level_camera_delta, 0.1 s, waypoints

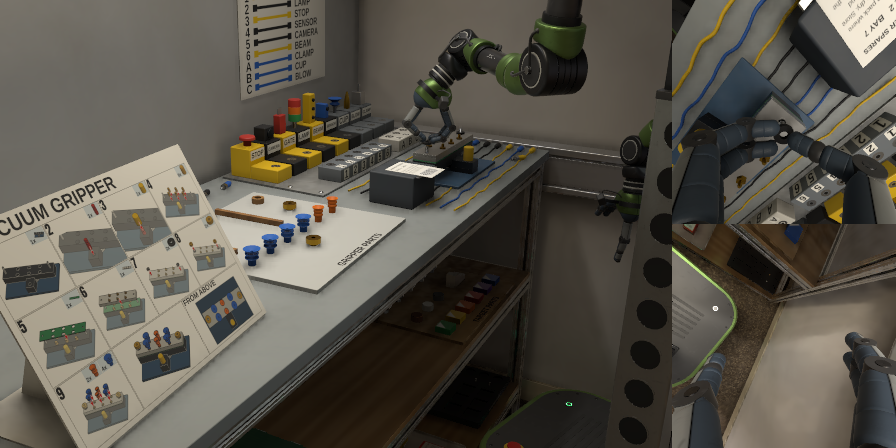R 703 719 1863, -14 87 48, -4 -49 87, 126, tips 0 -75 146, 12 74 147, -12 74 147. L 222 479 1840, -8 100 0, -99 -7 -13, 8, tips 0 12 130, 12 -13 131, -12 -13 131. Base. Camera 1440, 0 35 94, 100 -1 0

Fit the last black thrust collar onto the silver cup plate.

R500500500500500500500t500500500i500500500m500500500 L502505500500500500492t500494497i500504498m500504498 B500499500
